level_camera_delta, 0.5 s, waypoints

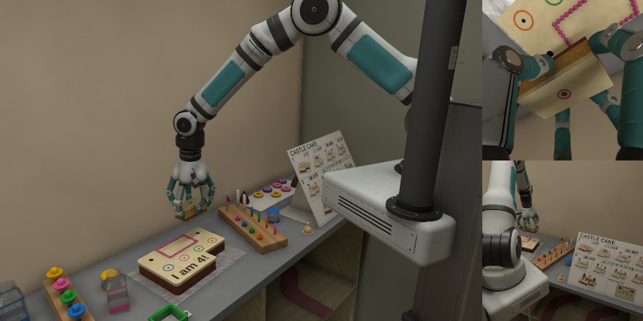R -150 438 913, -5 100 5, -78 -7 62, 49, tips 0 -27 147, 49 -16 147, 21 28 146, -21 28 146, -49 -16 147. Camera 1441, 0 31 95, 100 1 0

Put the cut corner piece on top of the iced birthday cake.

R462558452498498499485t500505498i491502499m498495499r502496499l508502499
